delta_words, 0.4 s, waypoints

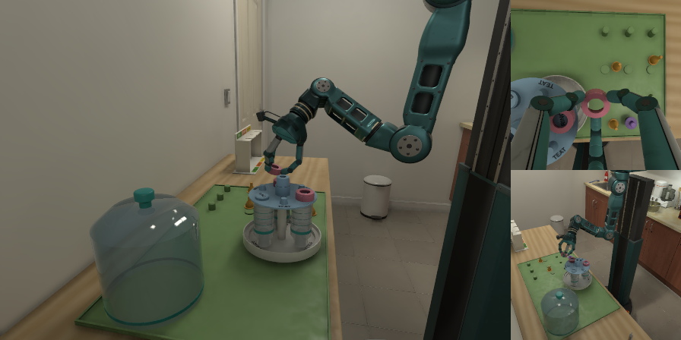R 54 239 808, -36 93 13, 64 15 75, 39, tips 0 -28 152, 24 14 152, -25 14 152. Base. Camera 421, 0 30 96, 100 1 0

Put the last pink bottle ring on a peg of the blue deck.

R left 28 up 55 near 105 tipnear 5 ccw 1 tipright 7 close 15t500508498i490494496m510494496 B500500500
